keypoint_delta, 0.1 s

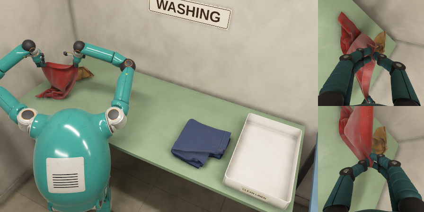R -509 1019 1571, -33 80 50, -5 -54 84, 0, tips 0 -6 146, 12 4 148, -12 6 147. L -719 1020 1562, -2 84 54, -5 -54 84, 1, tips 0 12 146, 12 -5 146, -12 -6 147. Base. Camera 1297, 2 66 75, 100 -3 0

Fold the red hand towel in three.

R520471500492489514492480519t500518491i500484492m500486494 L517470500499488514498486523t500482491i500512495m500513494 B500500500
